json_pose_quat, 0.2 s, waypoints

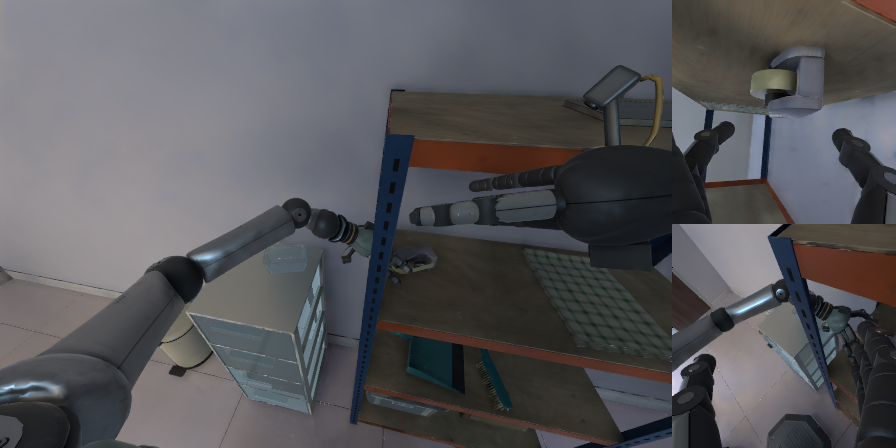R 394 -66 567, 42 76 -50, 76 -60 -27, 126, tips 0 -75 145, 23 74 147, 0 74 147, -23 74 147. L 663 -24 235, 32 -80 -51, 93 37 0, 92, tips 0 56 145, 23 -103 129, 0 -54 147, -23 -102 130. Camera 139 20 720, 77 19 -61, 24 -97 0
{"right": {"position": [0.394, -0.066, 0.567], "rotation": [0.319, -0.805, -0.315, -0.387], "gripper": 0.126, "thumb": [0.000, -0.075, 0.145], "index": [0.023, 0.074, 0.147], "middle": [0.000, 0.074, 0.147], "ring": [-0.023, 0.074, 0.147]}, "left": {"position": [0.663, -0.024, 0.235], "rotation": [0.410, 0.489, 0.718, -0.279], "gripper": 0.092, "thumb": [0.000, 0.056, 0.145], "index": [0.023, -0.103, 0.129], "middle": [0.000, -0.054, 0.147], "ring": [-0.023, -0.102, 0.130]}}

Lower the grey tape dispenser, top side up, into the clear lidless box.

{"left": {"position": [0.660, -0.027, 0.232], "rotation": [0.411, 0.489, 0.717, -0.280], "gripper": 0.093, "ring": [-0.023, -0.103, 0.129]}}
